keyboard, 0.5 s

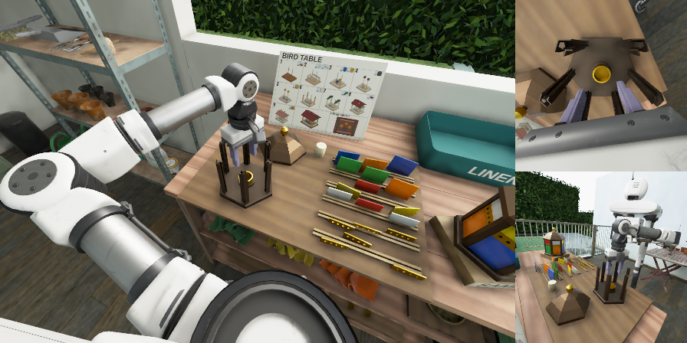R -38 429 435, 0 100 1, -73 0 -69, 57. Base. Camera 576, 0 75 66, 100 0 0

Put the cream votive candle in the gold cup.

> d75 r40 w39
